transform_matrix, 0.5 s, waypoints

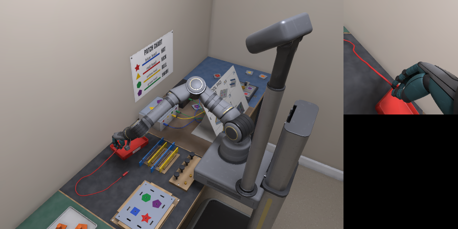R 554 253 129, 15 1 -99, 99 3 15, 5, tips 12 29 104, 22 45 105, 5 47 105. Base. Camera -154 880 1093, 41 -65 -64, -85 -53 -1
matrix: -0.030 0.988 0.150 0.554 1.000 0.029 0.012 0.253 0.008 0.150 -0.989 0.129; gripper: 0.005; thumb: 0.012 0.029 0.104; index: 0.022 0.045 0.105; middle: 0.005 0.047 0.105
base: 0.000 0.000 0.000

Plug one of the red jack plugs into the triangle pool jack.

matrix: -0.406 0.880 0.246 0.537 0.897 0.435 -0.076 0.194 -0.174 0.190 -0.966 0.137; gripper: 0.000; thumb: 0.015 0.052 0.094; index: 0.018 0.035 0.100; middle: 0.004 0.037 0.099
base: 0.000 0.001 0.000
